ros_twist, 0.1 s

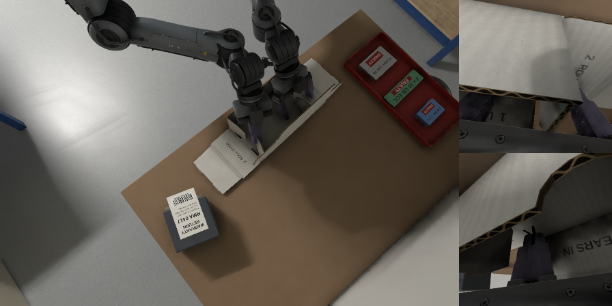R 575 -67 44, 57 -25 -78, 38 93 -2, 2. L 569 100 23, 52 2 -85, -3 100 0, 94. Base. Camera 730 -296 939, -18 15 -97, 63 78 0

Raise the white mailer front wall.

right_twist: {linear: {x: 0.001, y: -0.003, z: -0.022}, angular: {x: 0.00, y: 0.00, z: 0.00}}
right_gripper: {position: 0.000}
left_twist: {linear: {x: -0.006, y: -0.005, z: -0.030}, angular: {x: 0.09, y: 0.00, z: 0.06}}
left_gripper: {position: 0.094}
cmd_vel: {linear: {x: 0.000, y: 0.000}, angular: {z: 0.00}}
